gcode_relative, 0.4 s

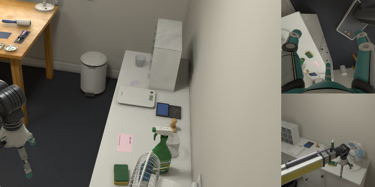R 193 -495 1180, 0 0 -100, 0 100 0, 142, tips 0 -82 147, 71 41 147, -71 41 147. Camera -68 -1303 2077, 56 58 -60, 77 -63 11

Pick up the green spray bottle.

G91 G1 X36.3 Y7.6 Z1.0 A-1.6 B3.9 C-9.5 S139.3
M100 (thumb) 0.0 5.0 -0.2
M100 (index) -4.0 -2.6 0.0
M100 (middle) 4.0 -2.5 0.0
